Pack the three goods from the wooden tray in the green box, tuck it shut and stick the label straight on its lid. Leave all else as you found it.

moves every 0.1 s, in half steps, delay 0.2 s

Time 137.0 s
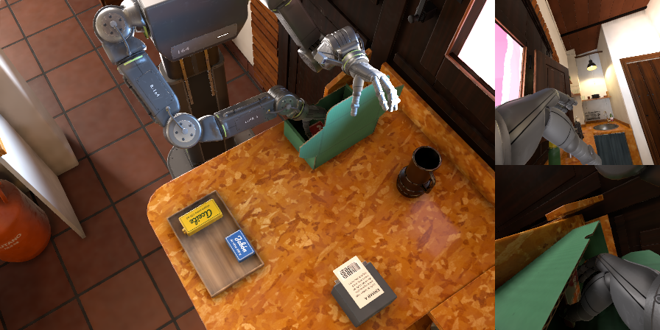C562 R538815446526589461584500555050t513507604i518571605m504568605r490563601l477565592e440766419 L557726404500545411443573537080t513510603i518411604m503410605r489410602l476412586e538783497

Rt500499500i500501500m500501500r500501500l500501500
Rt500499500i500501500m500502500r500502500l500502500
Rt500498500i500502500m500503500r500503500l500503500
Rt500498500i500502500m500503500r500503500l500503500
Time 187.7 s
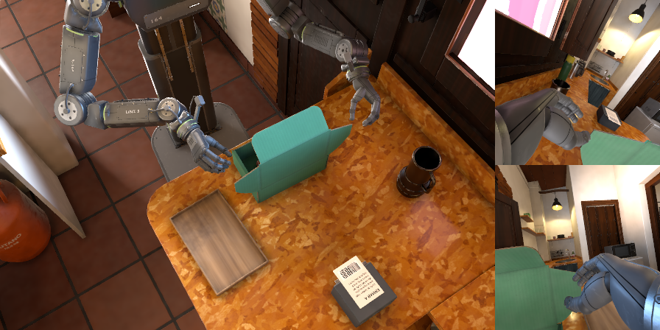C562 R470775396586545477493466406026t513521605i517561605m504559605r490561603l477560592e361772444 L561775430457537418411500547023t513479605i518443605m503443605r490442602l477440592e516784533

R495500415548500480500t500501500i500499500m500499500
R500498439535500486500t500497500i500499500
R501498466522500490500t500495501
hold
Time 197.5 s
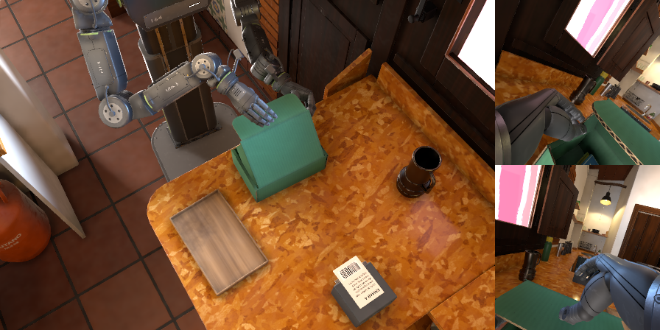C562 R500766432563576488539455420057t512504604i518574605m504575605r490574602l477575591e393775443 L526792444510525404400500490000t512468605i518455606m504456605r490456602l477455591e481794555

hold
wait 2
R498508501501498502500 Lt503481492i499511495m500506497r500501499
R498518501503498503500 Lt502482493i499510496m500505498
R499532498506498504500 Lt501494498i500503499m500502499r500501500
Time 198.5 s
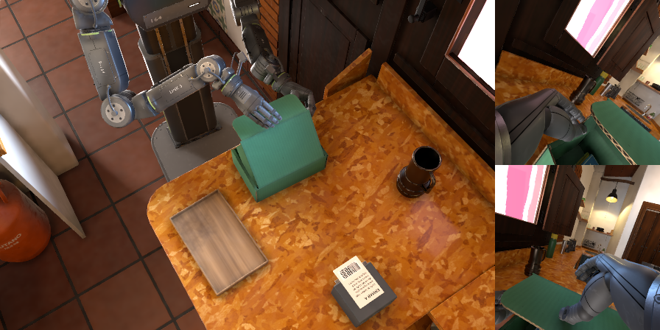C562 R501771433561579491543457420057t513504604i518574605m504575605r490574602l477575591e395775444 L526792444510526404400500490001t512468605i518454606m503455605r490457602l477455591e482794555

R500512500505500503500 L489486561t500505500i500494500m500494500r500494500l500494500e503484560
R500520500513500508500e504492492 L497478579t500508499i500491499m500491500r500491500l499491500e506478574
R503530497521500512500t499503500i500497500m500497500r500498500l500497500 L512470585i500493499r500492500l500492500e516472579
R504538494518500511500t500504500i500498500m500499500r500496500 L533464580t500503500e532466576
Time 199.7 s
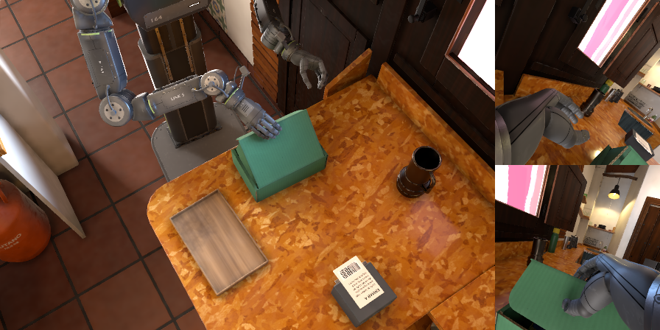C562 R502783432562578490543455422039t515516604i518565605m504569605r490572602l477567591e391778447 L534783466509526404400500490020t512477605i518444605m503445605r490444602l477442591e492784578

Rl500499500
R500504500
Rt498502500i499500500l500501500
Rt498501500l500499500
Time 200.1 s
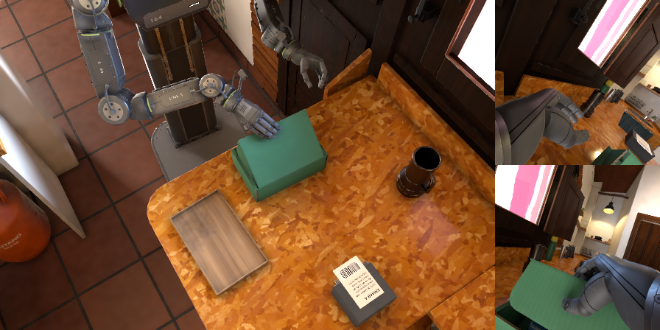C562 R502785432567572482540445427036t515517604i518564605m504567605r490571602l477566592e389781450 L535782466510526404400500490020t512477605i518444605m503445605r490444602l477442591e492784578

Rt498500500i500501500
Rt498499500m499500500l499500500
Rl499500500
Rt498499500i500501500m500501500
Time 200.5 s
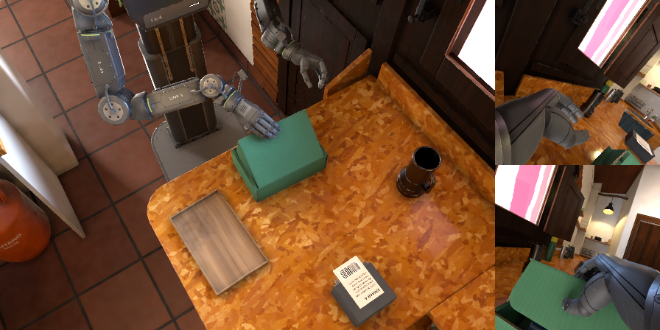C562 R502785432567572482540445427037t515516604i517565605m504567605r490571602l477566592e389781451 L535782466510526404400500490020t512477605i518444605m503445605r490444602l477442591e492784578

Rt498499500 L500500500
hold
Rt498499500l500499500
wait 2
R498502501495500497500t498505500i500498500m500499500
R497504503490500495500t499507499i500497500m500498500r500499500l500499500
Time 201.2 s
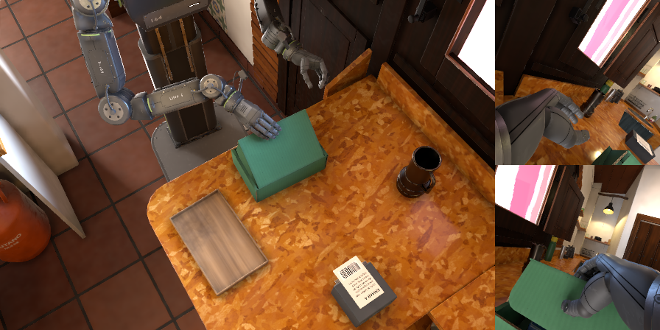C562 R502785432567572482540445427040t515514604i518566605m504568605r490571602l477566592e389781451 L535783466510526404400500490020t512477605i518444605m503445605r490444602l477442591e492784578

R495508504482500491500
R495512504477500487500
R494518506472500484500t498505499
R492526509468500481500e483526544
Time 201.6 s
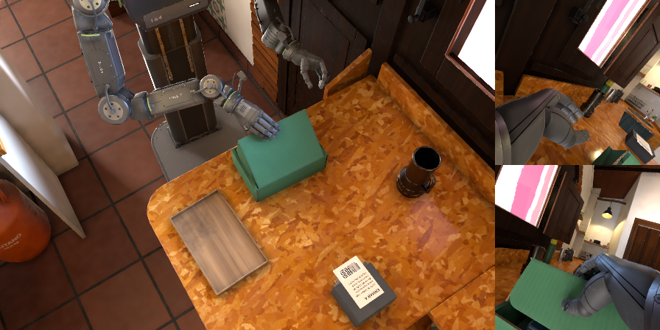C562 R502786432569569478539440430037t515516604i518565605m504567605r490570602l477566591e389782452 L535783466510526404400500490020t512477605i518444605m503445605r490444602l477442591e492784578

R492532513468500481500r500499500e484526547
R491536516471500482500
R491530516485500492500t498506499i500496499m500497499
R492522513503500501500
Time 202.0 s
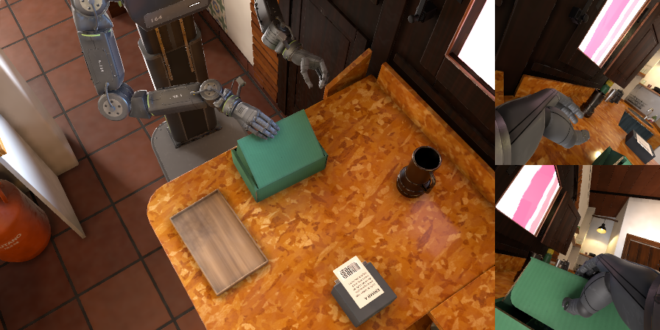C562 R501789433575558468532426441036t515517604i518565605m504567605r490570602l477566591e386786458 L535783466510526404400500490020t512477605i518444605m503445605r490444602l477442591e492784578

R493512511521500512500t498503500i500497500m500498500r500499500
R492506509534500518500t498498500i500501500m499500500l500501500
R491506511539500523500t498494500i500503500m500501500l500502500
R492510513542500524500i500504500m500501500l500502500e506484468
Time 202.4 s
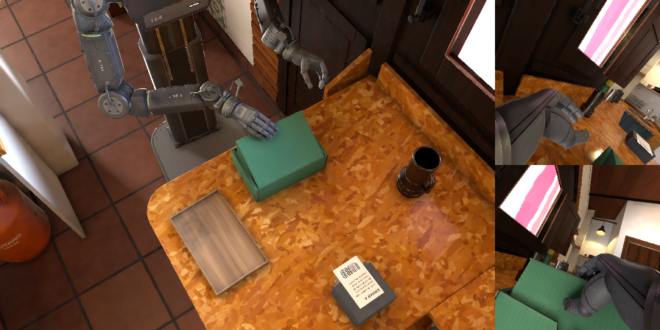C562 R501793435574560469533428439036t514517604i518564605m504566605r490569602l477566591e385788462 L535783466510526404400500490020t512477605i518444605m503445605r490444602l477442591e492784578

R491520516537498521500m500501500r499499500l500502500e506486473
R491530516531498517500l500503500e503492484
R491540516r499497500l500502500e497500499
R491544511513500506500m500499500
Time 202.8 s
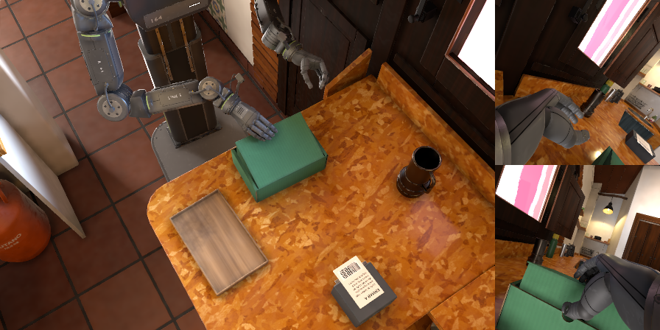C562 R499795437566573483540446426044t513512604i518568605m503569605r490571602l477569591e386786457 L535783466510526404400500490020t512477605i518444605m503445605r490444602l477442591e492784578

R492542509505500503500t500499501r500495499
R496534506r500494499l500499500
R497524503r500494499
Rr500494500
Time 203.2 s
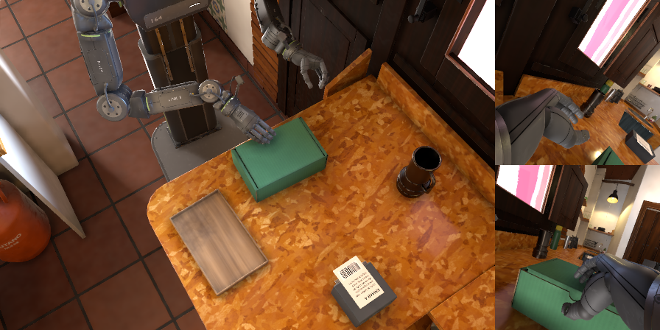C562 R498802439563576488543453423044t512511604i518568605m503568605r489571602l477570591e385786458 L535783466510526404400500490020t512477605i518444605m503445605r490444602l477442591e492784578

R499498503
R498482501t500502500i500497500m500497500r500495500l499496500
R496456495500500500500t500505500i500495500m500495500r500494500l499494500
R489430487497500497500i500495500m500495500r500495500l500494500
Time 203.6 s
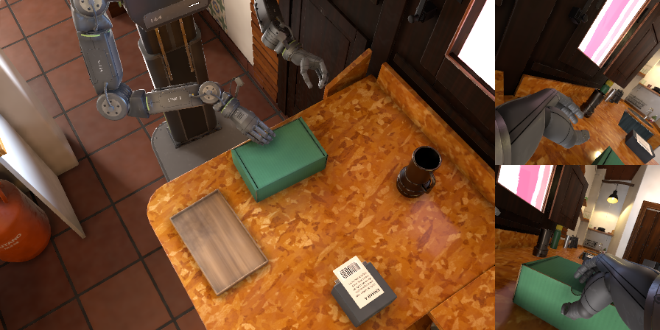C562 R498803439563576488542453423045t512510605i518568605m503568605r490570602l477569591e385787459 L535783466510526404400500490020t512477605i518444605m503445605r490444602l477442591e492784578

R478410473489500493500t500505500i500495500m500495500r500495500e485478463
R470402466484500491500t500501500i500499500m500499500e475474458
R469412464484500491500t501507499i500496500m500498500
R472428467487500492500t500502500i500499500
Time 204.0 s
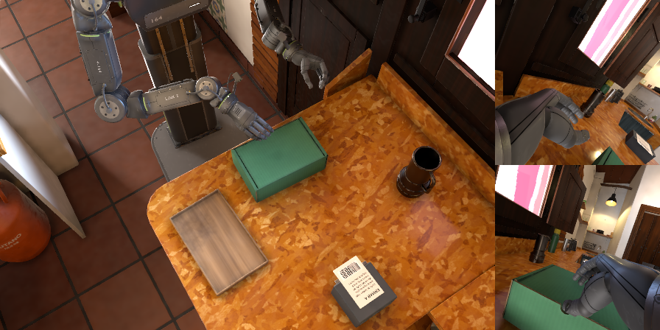C562 R497793436565575486542450424033t513516605i518562605m503562605r490563602l477563591e384785456 L535783466510526404400500490020t512477605i518444605m503445605r490444602l477442591e492784578

R480454479t500508498i500496499m500497499
R490474489t500499500i500501500m500499500
R495490497i500501500
hold
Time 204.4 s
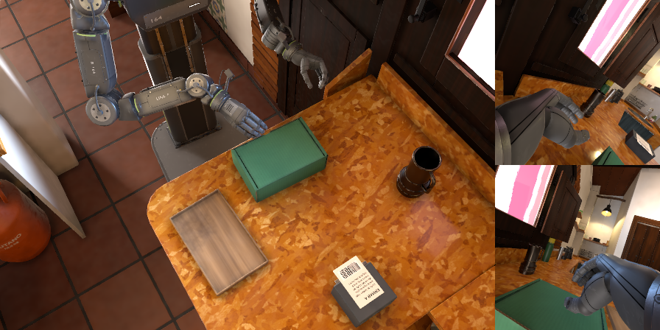C562 R493782431568571481540443428025t513521604i518559605m503560605r490561602l477563591e380781450 L535783466510526404400500490020t512477605i518444605m503445605r490444602l477442591e492784578

Rm500501500
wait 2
B507501502
B518504506
B530507510
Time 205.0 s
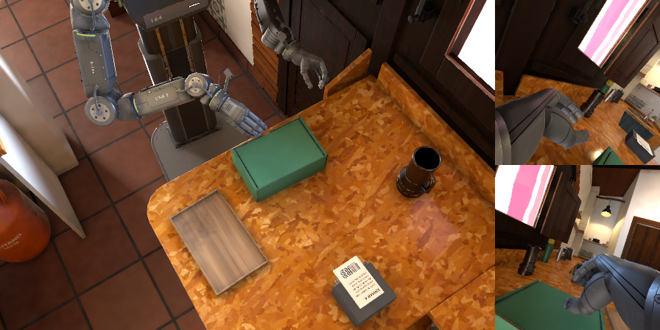C562 R493781431568571481539443428030t513518604i518561605m503561605r490561602l477563591e380781450 L535783466510526404400500490020t512477605i518444605m503445605r490444602l477442591e492784578

B541510513
B549512515
B553513516
B554513517
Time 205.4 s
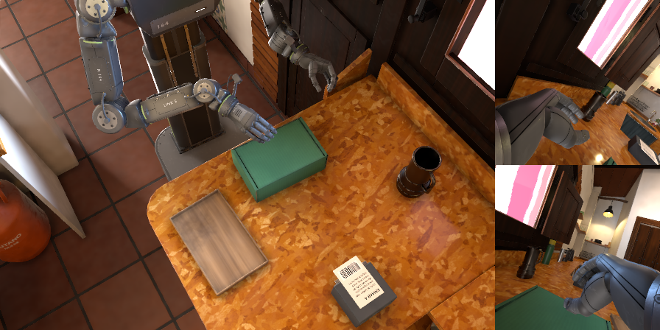C562 R502781425568571482541443429030t513518604i518561605m503561605r490561602l477563591e389781440 L543782461512525404401501488020t512477605i518444605m503445605r490444602l477442591e498784571

B551512516
B545511515
B536509512
B525506508
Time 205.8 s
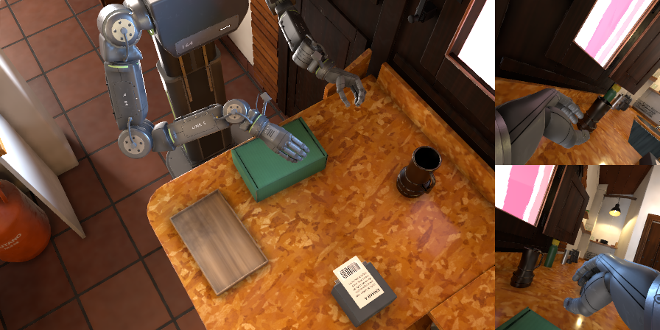C562 R523782410569571486545443431030t513518604i518561605m503561605r490561602l477563591e409781421 L563783448517526405401500483020t512477605i518444605m503445605r490444602l477442591e511784557

B513503504
hold
hold
hold
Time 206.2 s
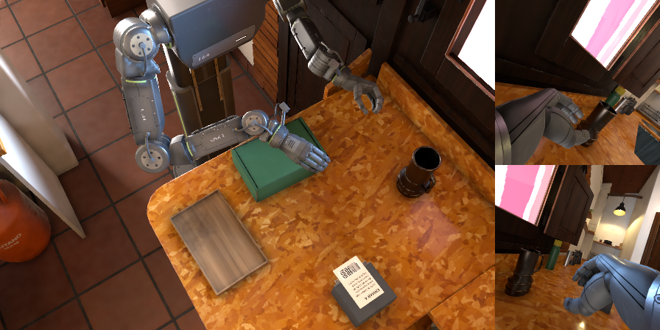C562 R534782403569571488547443432030t513518604i518561605m503561605r490561602l477563591e419781412 L573783443519526405402500480020t512477605i518444605m503445605r490444602l477442591e518784551

hold
hold
hold
hold
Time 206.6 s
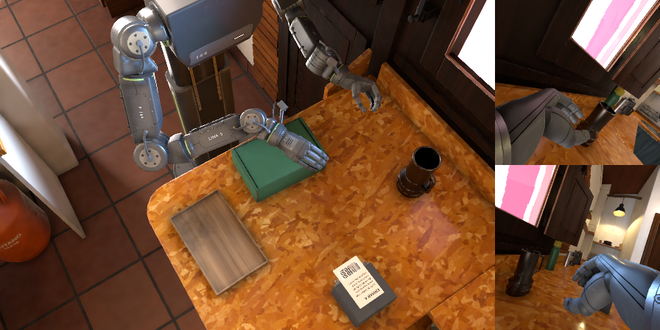C562 R533781404569571488546443432030t513518604i518561605m503561605r490561602l477563591e419781412 L571782443519525405402501480020t512477605i518444605m503445605r490444602l477442591e518784550

hold
hold
hold
hold
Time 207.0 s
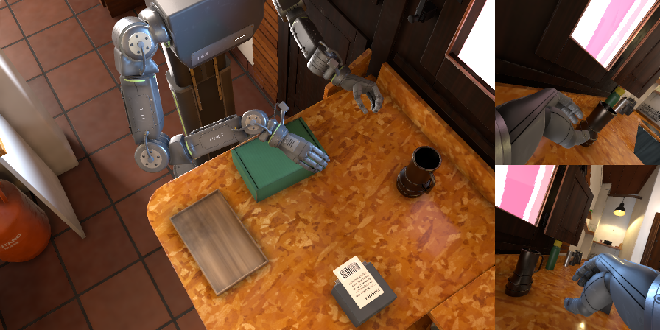C562 R534781404569571488546443432030t513518604i518561605m503561605r490561602l477563591e419781412 L572783443519526405402500480020t512477605i518444605m503445605r490444602l477442591e518784550

hold
Rt500495501i500506502m500502501r500498500
Rt499486502i501513502m500511502r500487493l501492499
Rt500478500i502522500m501521501r501474476l503479490
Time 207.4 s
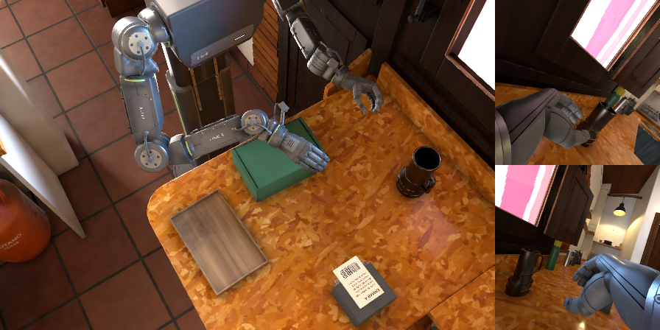C562 R534782404569571488546443432030t513518604i518561605m503561605r490561602l477563591e419781412 L572783443519526405402500480020t512477605i518444605m503445605r490444602l477442591e518784550

Rt500477498i502521498m502522500r502475460l505470472
Rt500484497i501513498m502519498r502486464l504479464
Rt500491498i500507498r501497481l501491470
Ri500503499r500500494
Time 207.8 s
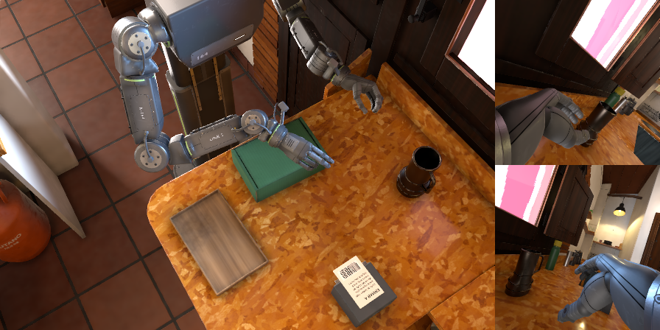C562 R533781404569571488546443432069t513498605i519582606m504579607r491536579l481541581e419781412 L572783443519526405402500480020t512477605i518444605m503445605r490444602l477442591e518784550

Rr500501496l500500495
R497500499t500508501i500496500m500496500l501501498
R499502485t500511501i500490501m500490500
R503508465498502501500t500512501i500488500m500488500
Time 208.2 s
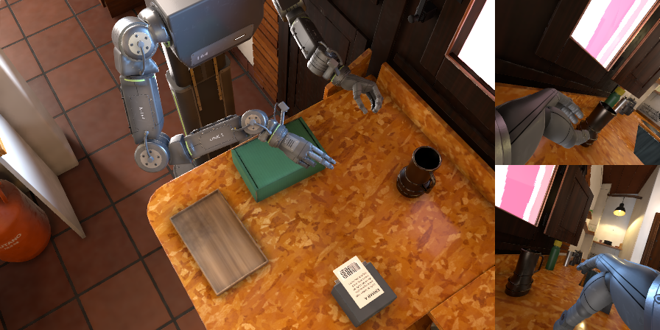C562 R533781404569571488546443432080t513490603i520588605m505590605r492533558l482532551e419781412 L572783443519526405402500480020t512477605i518444605m503445605r490444602l477442591e518784550

R508518436492506503500t500512500m500488500
R511526408485512505500t500512500i500493499m500488500
R515532387478520510500t500512500i500489500m500488500e525488485
R517536376470526512500t500511500i500487500m500488500e537488490
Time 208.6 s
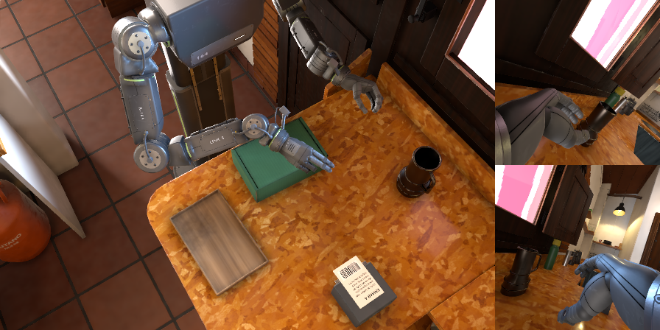C562 R534783398568571485546442433058t513505605i520575605m505576605r492534556l483533550e420780410 L572783443519526405402500480020t512477605i518444605m503445605r490444602l477442591e518784550

R517538370465532514500t500504500i500490500m500495500e549490496
R519540367461534515500t500503500m500495500e559492501
R519540367461536515500t500499500i501500500m500499500e569490504
R518540372461534515500t500506499i500498500m500496499r500500499l500500499e577486504
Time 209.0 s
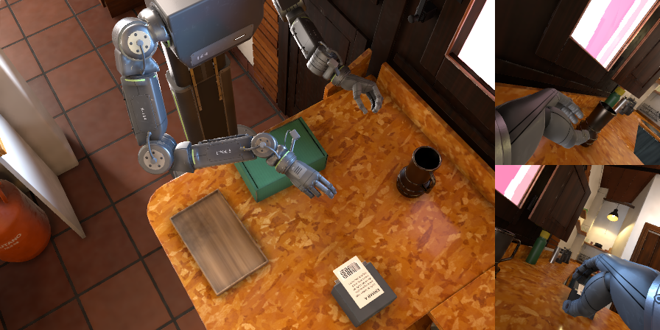C562 R537788380562572469542436436035t513515605i520563605m505564605r492534556l483533550e424779409 L572783443519526405402500480020t512477605i518444605m503445605r490444602l477442591e518784550

R519538380467530513500t500502500i500499500m500498500r500500499l500499500
R517534395472524511500t500506499i500496499m500496499
R513526420482516508500t500499500i500501500m500500501r500500501
R507520445t500499500i500501500
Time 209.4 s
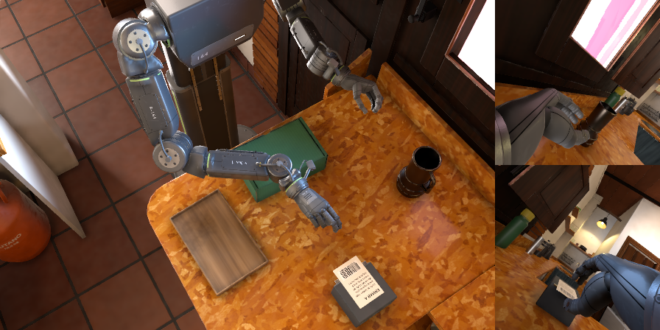C562 R540795358548567444536427443030t513518604i520561605m505561605r492534555l482533550e435777409 L572783443519526405402500480020t512477605i518444605m503445605r490444602l477442591e518784550

hold
R500502487498502501500
hold
hold
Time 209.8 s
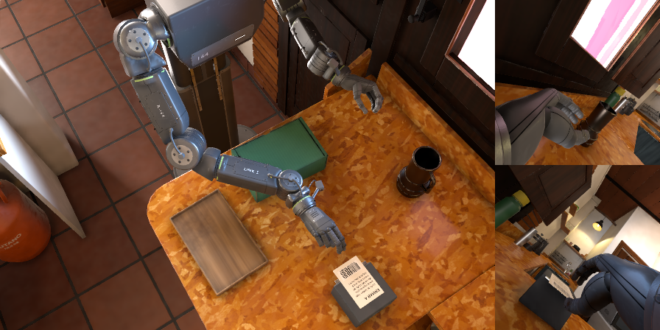C562 R542799347542564436535424446030t513518604i520561605m505561606r492534556l482532550e443774409 L572783443519526405402500480020t512477605i518444605m503445605r490444602l477442591e518784550

hold
hold
hold
R502504493t500503500i500497500m500497499
R508512485t500504500i500499500r500500499
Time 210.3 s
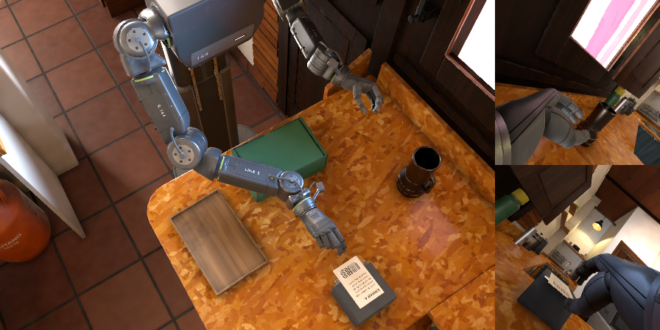C562 R542799347541564436535423446030t513518604i520561605m505561606r492534556l482532550e444773409 L572783443519526405402500480020t512477605i518444605m503445605r490444602l477442591e518784550

R516520473t500501500i500499500
R525526466500502500500t500502500i500499500
R524524465t500506499i500496500m500497500r500500499l500501499
R523518467t500504500m500496500r500500501l500501500e575446504
